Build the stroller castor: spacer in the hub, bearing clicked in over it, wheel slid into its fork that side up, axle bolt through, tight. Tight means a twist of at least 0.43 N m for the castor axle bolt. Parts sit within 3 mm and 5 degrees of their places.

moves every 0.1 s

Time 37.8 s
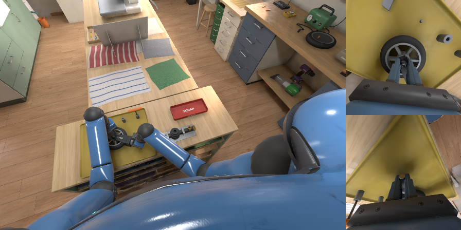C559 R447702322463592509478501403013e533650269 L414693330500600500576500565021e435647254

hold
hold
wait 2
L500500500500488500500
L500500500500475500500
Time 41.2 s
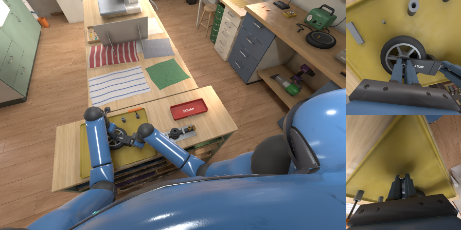C559 R447702322463593509478501402013e533650269 L414692330500600500597500477012e435647254

L500500500500538500500
L500500500500549500500
L500500500500553500500
L500499500500554500500
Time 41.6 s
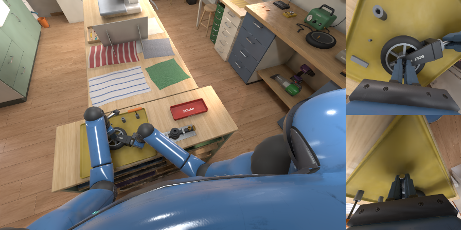C559 R447702322463593509478501403013e533650269 L414693330500600500568500427012e435647254

L500499500500554501500
L500499500500554500500
L500499500500555500500
L499499500500555500500
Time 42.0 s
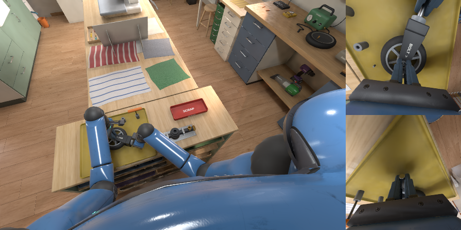C559 R447702322463593509478501403013e533650269 L414693330500600500492500400012e436647254

L500499501500554500500
L500499501501554500500
L500499500501554500500
L500499500500554500500
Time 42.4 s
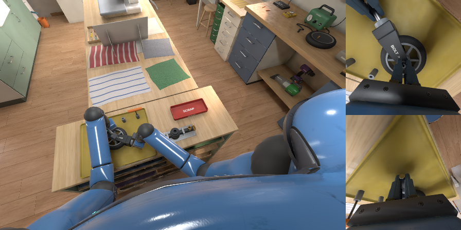C559 R447702322463593510477501403013e533650269 L414693330500600500415500447012e436647254

R500500500 L500499501500555500500
L500499501500555500500
L500499500501554500500
L500499500501554500500
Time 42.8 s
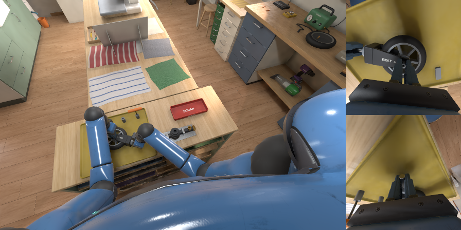C559 R447702322463593509477501403013e533650269 L414693330500600500404500527012e436647254

L500499500500554500500
L501499500500554500500
L501499500500554500500
L501499500500555500500
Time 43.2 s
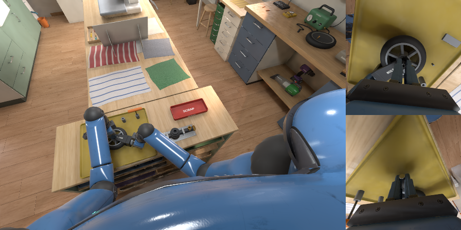C559 R447702322463592509478501403013e533650269 L414693330500600500455500589012e436647254

L501499500500555500500
L501499500500554500500
L501499500500554500500
L501499500500552500510
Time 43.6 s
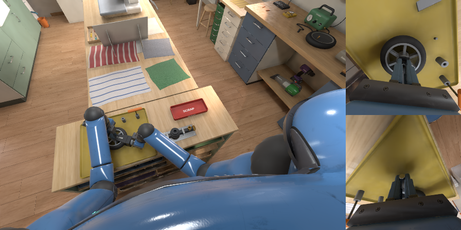C559 R447702322463592509478501403013e533650269 L414693330500600500536500593012e436647254

L501499500500543500509
L501499500500531500500
L500499500500516500500
hold
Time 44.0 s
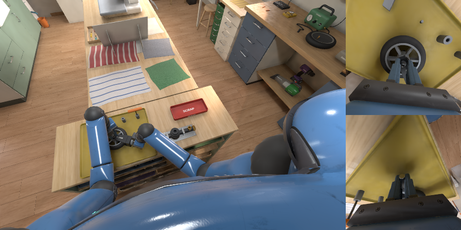C559 R447702322463593509478501403013e533650269 L414692330500600500575500566022e435647254

L500500499
L500500499500500500500
hold
hold
L500500500500488500500
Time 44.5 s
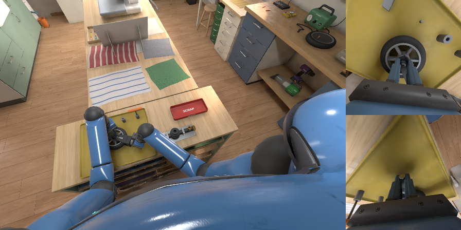C559 R447702322463593509478501403013e533650269 L414692330500600500576500565021e435647254

L500500500500475500500
L500500500501462500500
L501499500501451500500
L501499499500447499500
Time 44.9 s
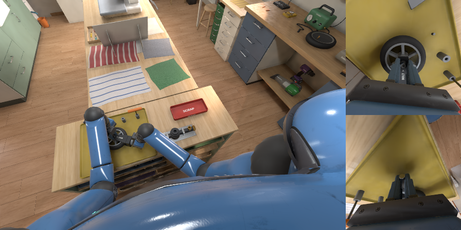C559 R447702322463593509478501402013e533650269 L414693330500600500540500592021e436647254

L500500499500446499500
L500500500500446500500
L500500500500446500500
L500500500500446500500
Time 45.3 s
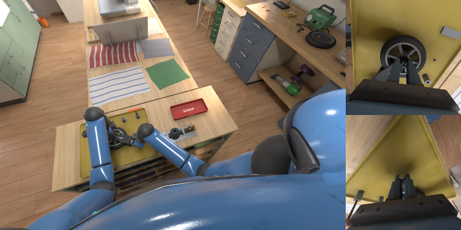C559 R447702322463593509478501403013e533650269 L414692330500600500450500587021e436647254

L500500500500445500500
L500499500500445500500
L500499500500446499500
L500500500500446499500
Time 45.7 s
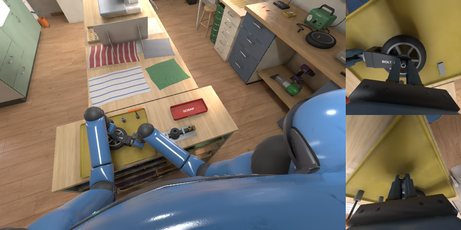C559 R447702322463593509478501403013e533650269 L414692330500600500402500521021e435647254

L500500500500446500500
L500499500500446500500
L500499500500446500500
L500500500500446500500
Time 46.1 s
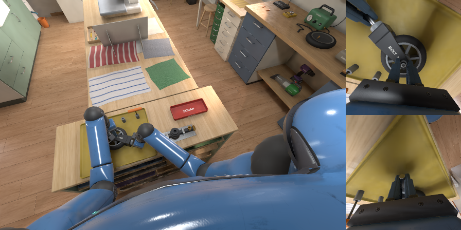C559 R447702322463593509478501403013e533650269 L414692330500600500419500442021e435647254

L501500500500446500500
L500500500500446500500
L500500500501446500500
L500500499501445500500
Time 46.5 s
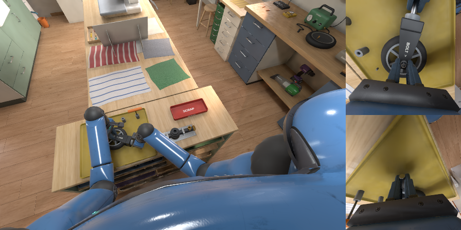C559 R447702322463593509478501402013e533650269 L414693330500600500488500401021e435647254

L500499499500446499500
L500499500500446499500
L500500500500446500500
L500500500500445500500
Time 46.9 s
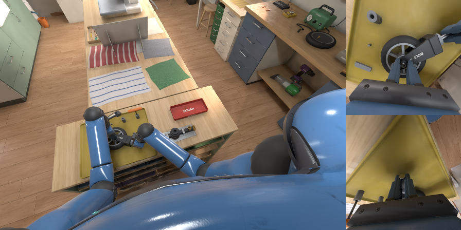C559 R447702322463593509478501402013e533650269 L414692330500600500565500424021e435647254

L500500500500447500480
L500500500500458500500
L501499500500472500500
L501499500500495500500
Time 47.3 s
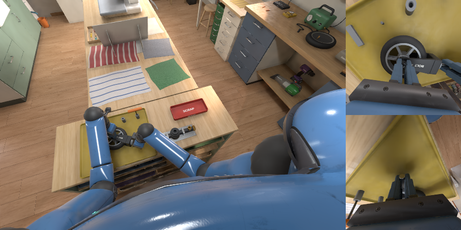C559 R447702322463593509478501402013e533650269 L414693330500600500597500474012e435647254

L500499500500518500500
L500499500500537500500
L500499500500549500500
L500499500500554500500
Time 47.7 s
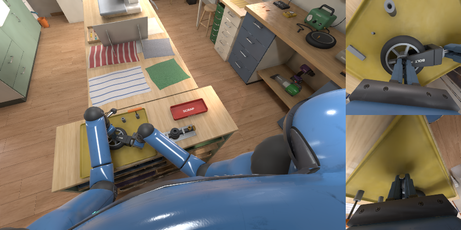C559 R447702322463593509478501403013e533650269 L414693330500600500576500435012e435647254

L500499500500554500500
L500499500500554500500
L500499500500555500500
L500499500500555500500
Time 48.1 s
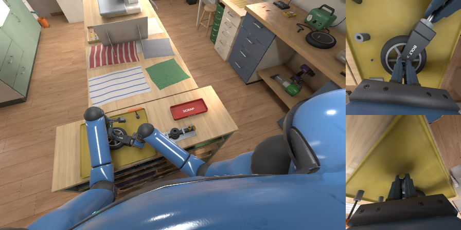C559 R447702322463593509478501403013e533650269 L414693330500600500502500400012e435647254

L500499500500554500500
L500499500501554500500
L500499500501554500500
L500499500500554500500
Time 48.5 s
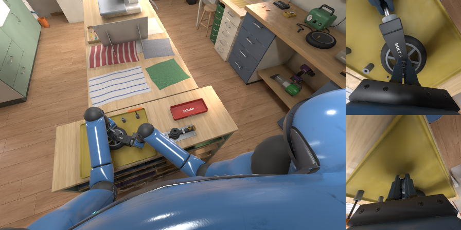C559 R447702322463593509478501402013e533650269 L414693330500600500428500431012e436647254

L500499500500554500500
L500499500500554500500
L500499500500554500500
L500499500500555500500
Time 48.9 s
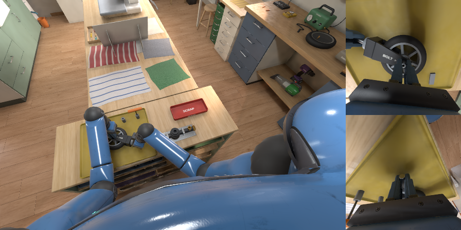C559 R447702322463593509478501403013e533650269 L414693330500600500400500496012e435647254

L500499500500555500500
L500499500500554500500
L500499500500554500500
L500499500500554500500
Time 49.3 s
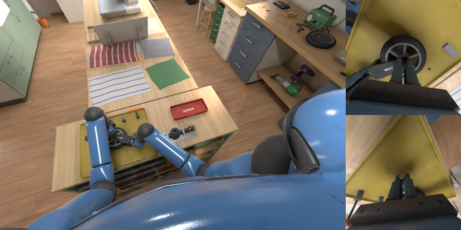C559 R447702322463593509478501403013e533650269 L414693330500600500438500579012e435647254

L500498500500554500500
L500498500500554500500
L501499500500554500500
L501499500500554500500
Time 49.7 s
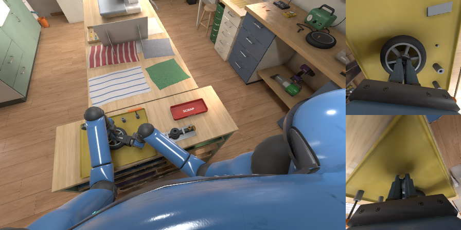C559 R447702322463592509478501403013e533650269 L414693330500600500516501599012e436647254

L501499500500552500510
L501499500500543500509
L500499500500531500500
L500499499500516500500
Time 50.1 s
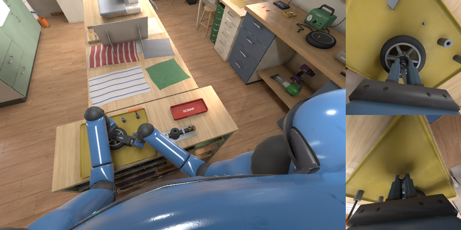C559 R447702322463593509478501403013e533650269 L414693330500600500573501569021e436647254

hold
hold
hold
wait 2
L500500500500489500500
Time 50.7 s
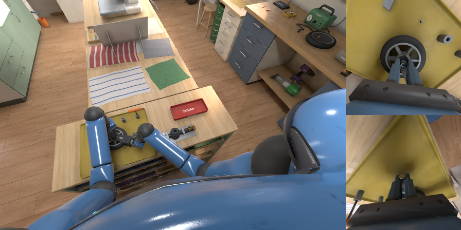C559 R447702322463593509478501402013e533650269 L414692330500600500575500566021e436647254

L500500500500476500500
L500499500501463500500
L501499500501453500500
L501500500500449499500
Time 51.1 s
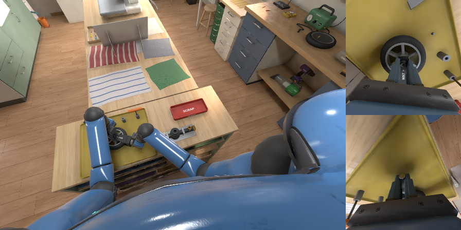C559 R447702322463593509478501402013e533650269 L414692330500600500531500595021e436647254

L500500500500448499500
L500499500500448500500
L500499500500448500500
L501500500500448500500
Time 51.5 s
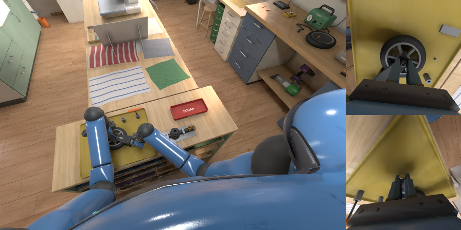C559 R447702322463593509478501402013e533650269 L414692330500600500454500589021e436647254

L500500500500448500500
L500499499500448500500
L500499499500447499500
L501500500500447499500
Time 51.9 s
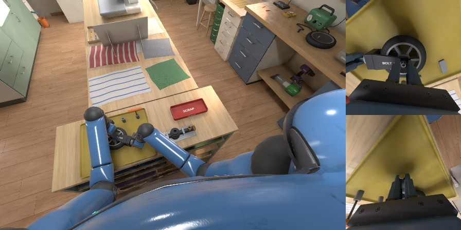C559 R447702322463593509478501402013e533650269 L414692330500600500404500529021e436647254

L500500500500448500500
L500499500500448500500
L501499500500448500500
L501500500500448500500
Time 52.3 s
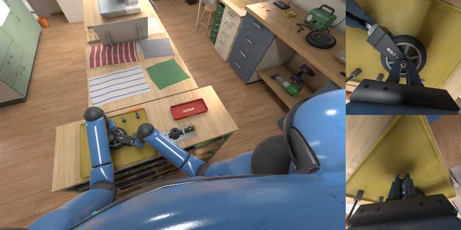C559 R447702322463593509478501402013e533650269 L414692330500600500413500451021e436647254

L500500500500448500500
L500500500500448500500
L500499500500448500500
L500499500501447500500
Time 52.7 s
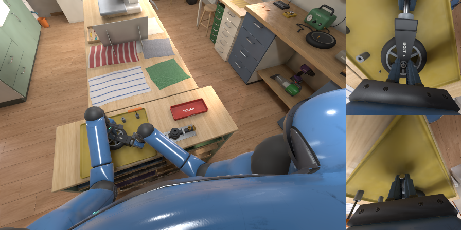C559 R447702322463593509478501402013e533650269 L414692330500600500474499403021e436647254

L500500500501447500500
L500500499500448500500
L500499499500448499500
L501499500500448500500
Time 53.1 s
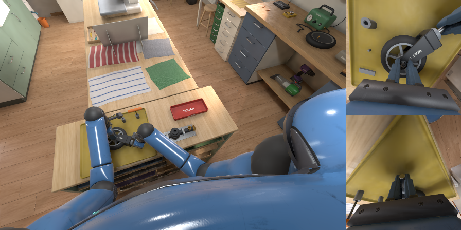C559 R447702322463593509478501402013e533650269 L414692330500600500552500415021e435647254

L501500500500448500500
L500500500500448500500
L500500500500449500480
L500499500500459500500
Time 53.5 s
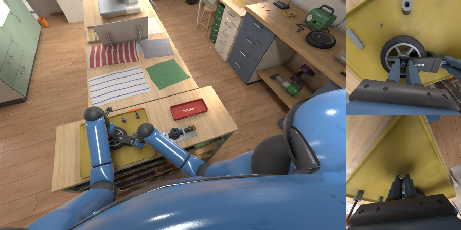C559 R447702322463593509478501402013e533650269 L414693330500600500597500477021e435647254

L500499500501473500500
L501500500501495500500
L501500500500518500500
L501500500500536500500
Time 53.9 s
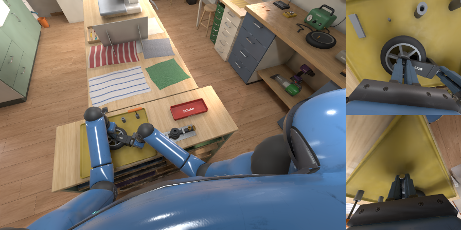C559 R447702322463593509478501403013e533650269 L414692330500600500600500493012e436647254

L500500499500547500500
L500499499500552500500
L500499500500552501500
L500499500500552501500
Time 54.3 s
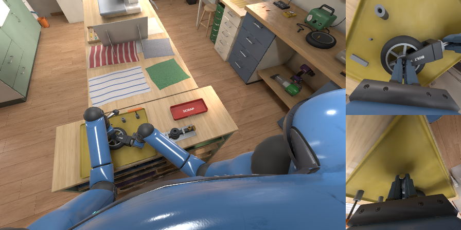C559 R447702322463593509478501402013e533650269 L414692330500600500571500429012e436647254

L500500500500552500500
L500500500500553500500
L500499500500552500500
L500499500500552501500
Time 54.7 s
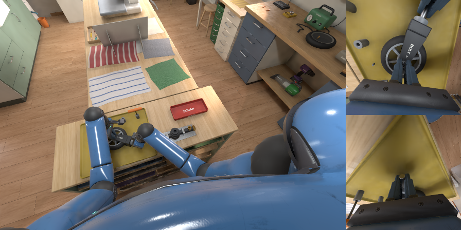C559 R447702322463593509478501402013e533650269 L414693330500600500488500401012e436647254

L500499500500552501500
L500499500500552500500
L500499500500553500500
L500499500500552500500
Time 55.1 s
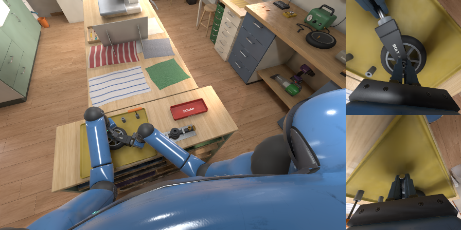C559 R447702322463593509478501403013e533650269 L414693330500600500420500440012e436647254

L500499500500552500500
L500499500500552500500
L500499500500552500500
L500499500500553500500
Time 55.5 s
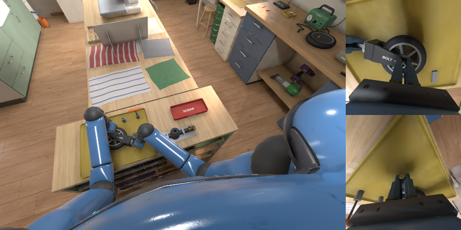C559 R447702322463592509478501403013e533650269 L414693330500600500400500505012e436647254

L500499501500552500500
L501499500500552500500
L501499500501553500500
L501499500501552500500
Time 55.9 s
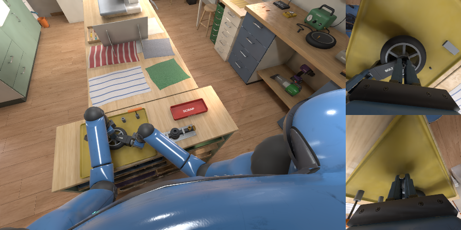C559 R447702322463592509478501403013e533650269 L414693330500600500443500582012e436647254

L501499500500552500500
L501499500500552500500
L501499500500552500500
L501499500500553500500
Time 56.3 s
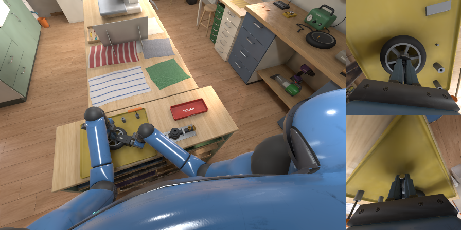C559 R447702322463592509478501403013e533650269 L414693330500600500519500598012e436647254

L501499500500551500510
L501499500500541500509
L501499500500529500500
L501499500500516500500
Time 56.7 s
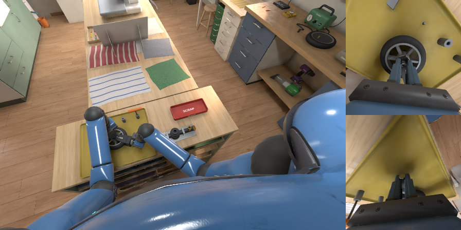C559 R447702322463592509478501403013e533650269 L414693330500600500570500572017e436647254

hold
hold
hold
hold
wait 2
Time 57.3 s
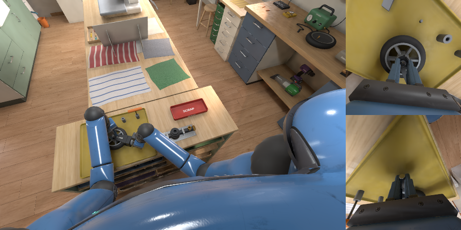C559 R447702322463593509478501402013e533650269 L414692330500600500576500565021e436647254

L500490499
L500478500501499500500
L504467506503495500500
L510462514505488501524
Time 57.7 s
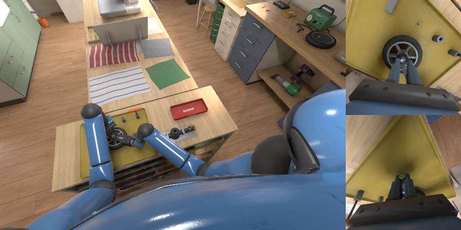C559 R447702322463593509478501402013e533650269 L415684331500600502573499568021e435646256

L518472526503477500500
L525485537499468498500
L529494542497464497500
L530499544497462498500
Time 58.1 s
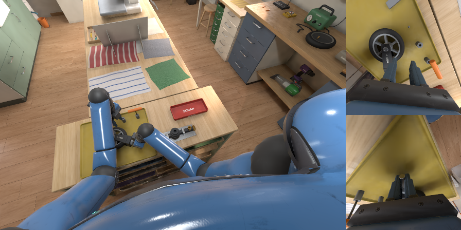C559 R447702322463593509478501403013e533650269 L425675346500600502537498593042e437641269

L529500543498462499500
L527500540499465499500
L523502533500470500500
L518504526501476500500
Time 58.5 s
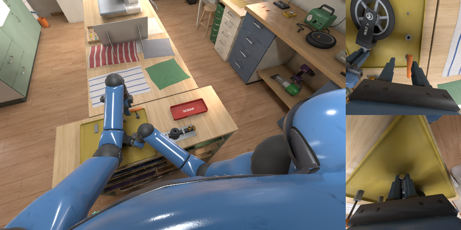C559 R447702322463593509478501402013e533650269 L436676362500600499490501600045e440631285

L511507516501485500500
L506508508501493500500
L502506503500497500500
L500502500
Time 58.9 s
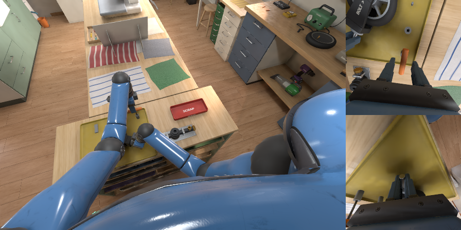C559 R447702322463593509478501402013e533650269 L440679368499600500471500596045e442628289

hold
hold
hold
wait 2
L500508500
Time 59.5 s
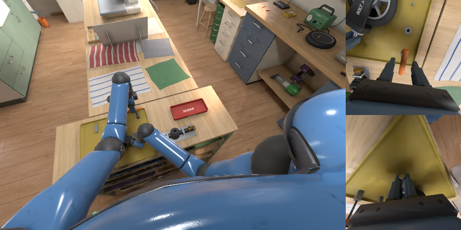C559 R447702322463593509478501402013e533650269 L440679368500600500471500596045e442628288

L500517500
L500524500501500499500
L500527501
L500526500
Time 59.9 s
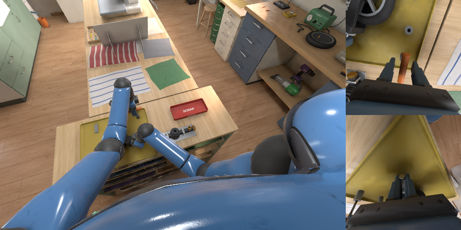C559 R447702322463593509478501402013e533650269 L440689368500600500471500596045e442628288

L501523500
L501518500
L500512500500499500460
L500506500500499500460
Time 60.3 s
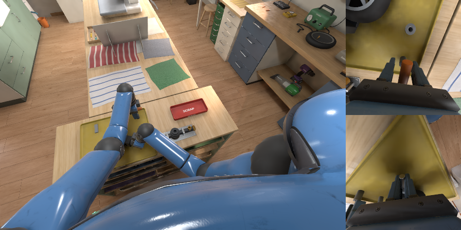C559 R447702322463593509478501402013e533650269 L440697368500600500470500595045e442627289

L500502501500500500460
L500500501500501500460
L500499500501500500473
hold
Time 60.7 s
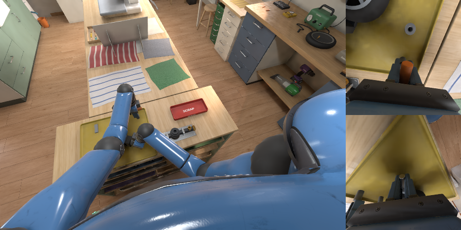C559 R447702322463593509478501402013e533650269 L440698368500600501470500595021e442627289

L500499500500500500500
L500500500
hold
hold
